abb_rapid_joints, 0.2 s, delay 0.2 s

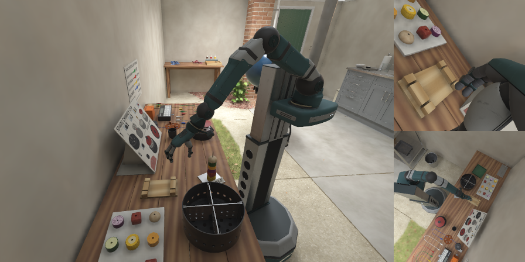R joints 100 51 93 -2 -5, -36 -635 989, -6 -1 -100, -10 -100 2, 72, tips 15 3 124, 24 90 125, 6 90 125. Torso joints 796. Base. Camera 578 -878 1488, -77 41 -48, 46 89 2
MoveAbsJ [99.6,51.4,93.0,-2.5,-5.2], vmax, fine, tool0;
g_MoveTo 71.9;
Set_thumb [15.0,3.4,124.2];
Set_index [24.0,90.3,125.3];
Set_middle [6.2,90.3,125.4];
Set_torso [796.2];
Set_base [0.0,0.0,0.0];

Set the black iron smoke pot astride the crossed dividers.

MoveAbsJ [101.7,52.4,90.6,0.1,-0.1], vmax, fine, tool0;
g_MoveTo 71.7;
Set_thumb [15.1,3.5,124.2];
Set_index [23.9,90.5,125.3];
Set_middle [6.2,90.5,125.4];
Set_base [-0.1,0.0,0.0];
